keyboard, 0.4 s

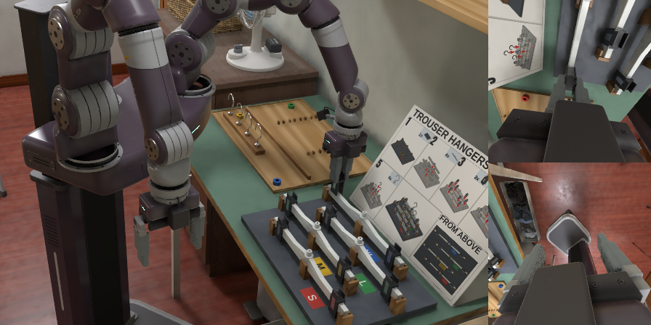R -94 720 839, 0 100 0, -86 0 -52, 94. L 284 814 1253, 0 100 0, -91 0 -40, 18. Base. Camera 931, 3 53 85, 100 -6 0

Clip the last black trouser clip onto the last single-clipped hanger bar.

L> f25 x18
